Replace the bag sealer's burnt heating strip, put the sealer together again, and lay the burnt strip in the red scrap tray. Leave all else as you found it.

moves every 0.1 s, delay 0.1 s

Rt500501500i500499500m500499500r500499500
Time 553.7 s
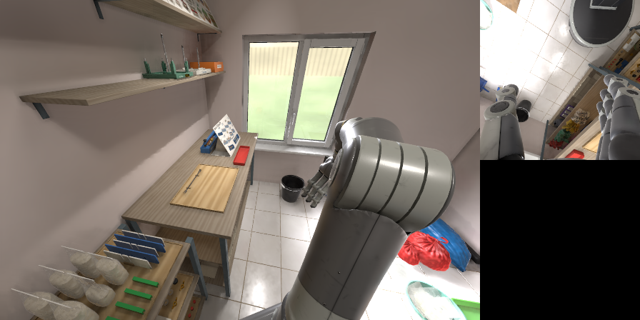C532 R593620375500600500404500471152t500408676i530590678m500590678r470590678e545533291

R500499500t500509500i500491500m500491500r500491500
R500498500t500512500i500488500m500488500r500488500
R500497500t500511499i500489499m500489499r500489499
Rt500508499i500490499m500490499r500490499
Rt500507500i500489500m500489500r500489500
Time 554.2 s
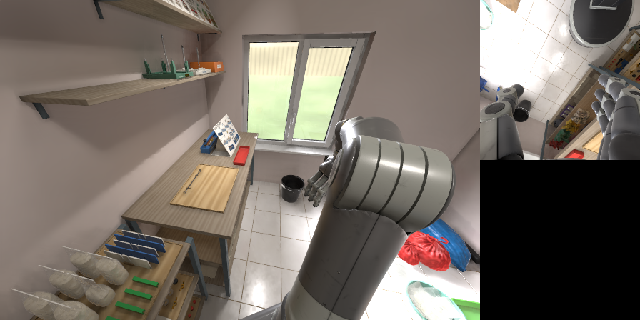C532 R593619375500600500404500471136t500419676i530578678m500578678r470578678e545533290

Rt500506500i500495500m500495500r500495500
Rt500507500i500495500m500495500r500495500
Rt500502500i500499500m500499500r500499500
Rt500505502i500493501m500493501r500493501
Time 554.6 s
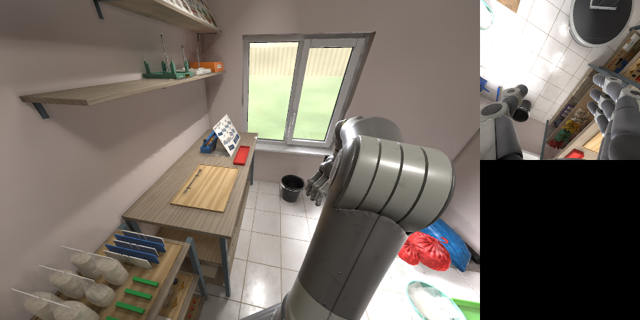C532 R593619375500600500404500471119t500426676i530569678m500569678r470569678e545533290

Rt500501499i500498500m500498500r500498500
Rt500503499i500499500m500499500r500499500
R500501500t500510500i500496500m500496500r500496500
Rt500502500i500501500m500501500r500501500e500496501
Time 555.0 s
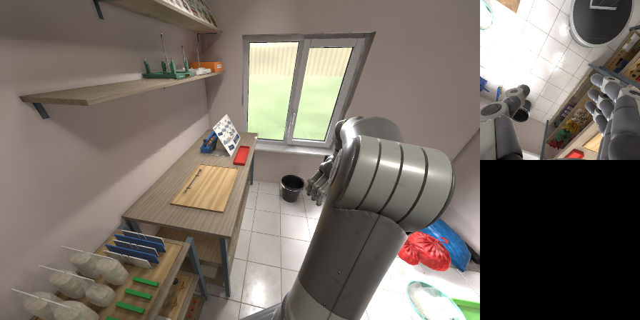C532 R593619375500600500404500471110t500431676i530565678m500565678r470565678e545533290

Re501492501
Rt500497499e501490501
Re502489502
Re502487502
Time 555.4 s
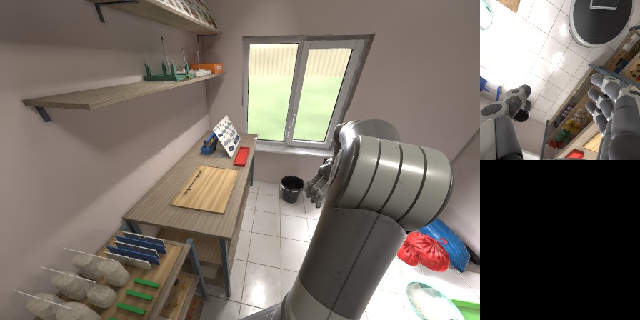C532 R593623375500600500404500471111t500432676i530566678m500566678r470566678e545534291

Re502485503
Re502483503
Re503482504
Re503482504
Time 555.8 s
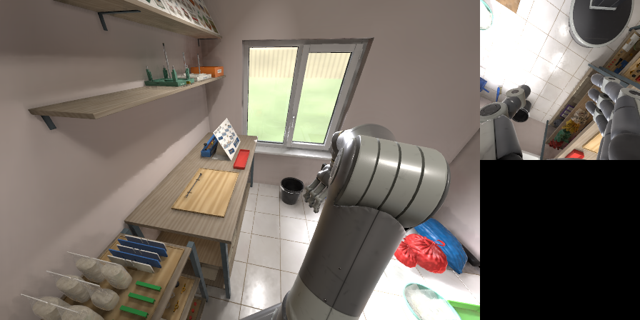C532 R593632375500600500404500471112t500431676i530566678m500566678r470566678e547534293

Re503482504
Re504482505
Re504482505
Re504482505
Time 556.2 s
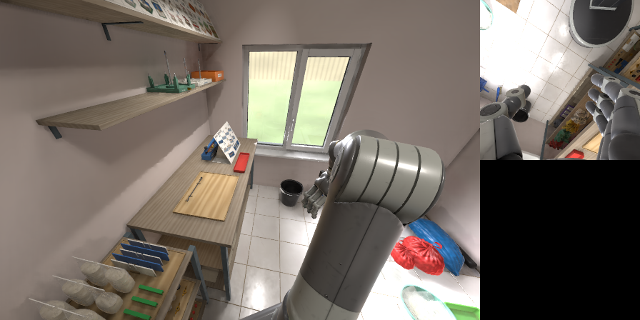C532 R593641375500600500404500471112t500431676i530566678m500566678r470566678e548535295

Re504482505
Re504483506
Re504485505
Re504487504
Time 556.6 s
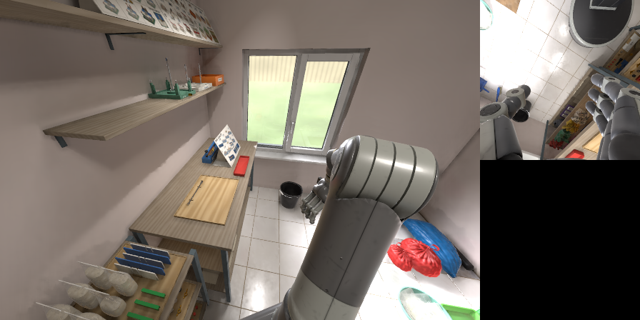C532 R593649375500600500404500471112t500431676i530566678m500566678r470566678e550537297

Re503489504
R500499500e502491503
Re501494502
hold
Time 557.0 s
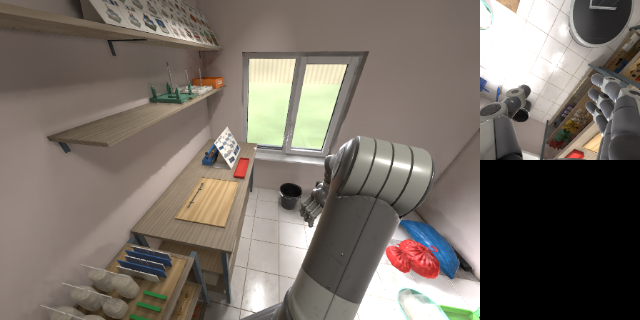C532 R593654375500600500404500471112t500431676i530566678m500566678r470566678e551537299

hold
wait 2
B500500499
B501500493
B503500484
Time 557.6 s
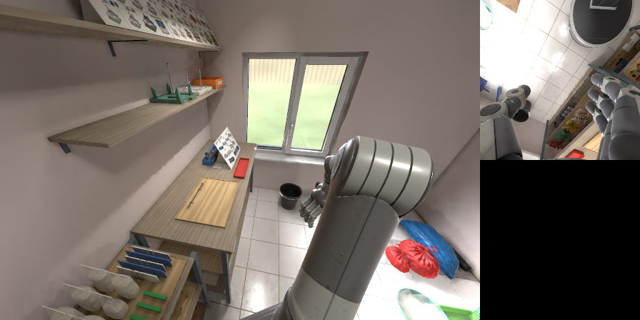C532 R593654375500600500404500471112t500431676i530566678m500566678r470566678e551537299

B505500475
R501500500 B507500466
B508500458
B509500451
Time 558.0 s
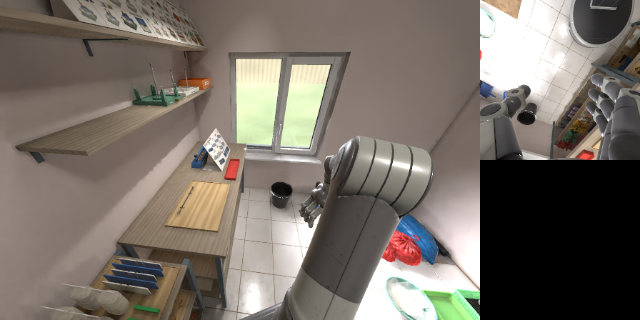C532 R593654375500600500404500471112t500431676i530566678m500566678r470566678e551537299

B511499444
B512499437
R501500500 B513499433
B514499428
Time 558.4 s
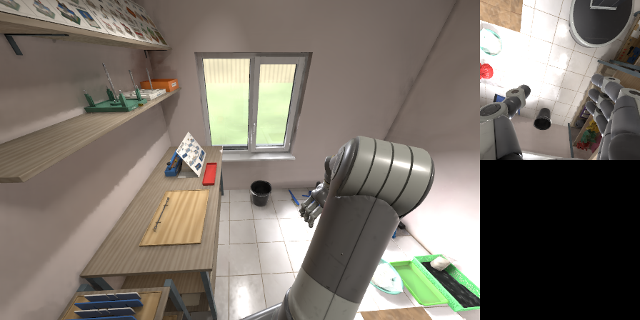C532 R593654375500600500404500471112t500431676i530566678m500566678r470566678e552537299

B515499425
B515499423
B515499421
B515499420
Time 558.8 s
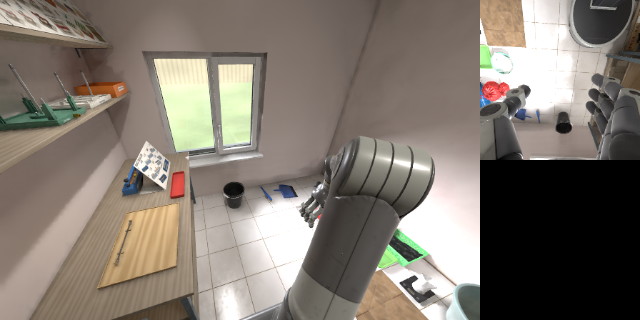C532 R593654375500600500404500471112t500431676i530566678m500566678r470566678e550537299

B516499422
B515499424
B514499426
B513499431
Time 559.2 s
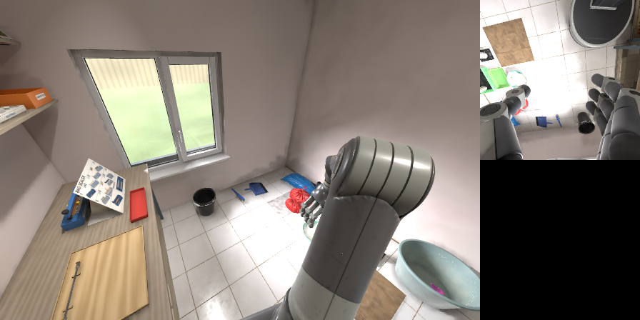C532 R593654375500600500404500471112t500431676i530566678m500566678r470566678e551537299

B513499436
B511499442
B510499449
B509499456
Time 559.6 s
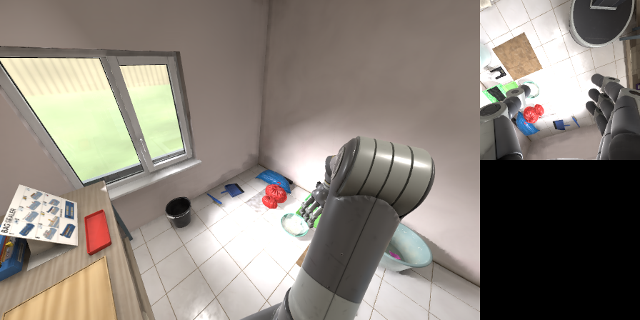C532 R593654375500600500404500471112t500431676i530566678m500566678r470566678e552537299

B507500464
R499500500 B505500473
B504500481
R499499500 B502500489
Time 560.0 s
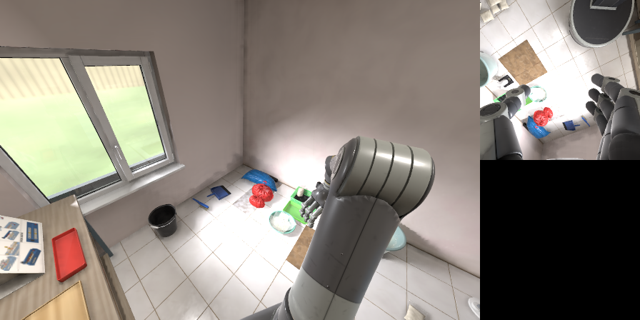C532 R593654375500600500404500471112t500431676i530566678m500566678r470566678e551537299

R498500501 B502500498
B506500504
B512500508
B519500513
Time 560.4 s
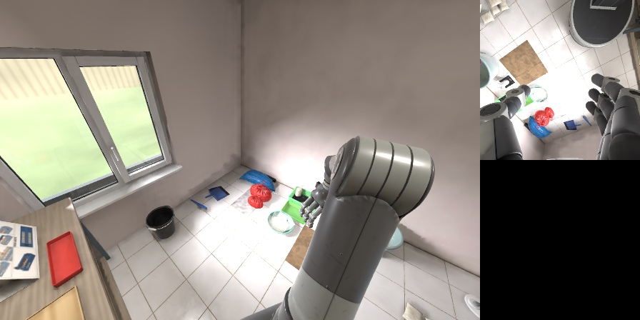C532 R593654375500600500404500471112t500431676i530566678m500566678r470566678e552537299

R500500501 B526500517
B532500521
R499500501 B538501525
B543501528
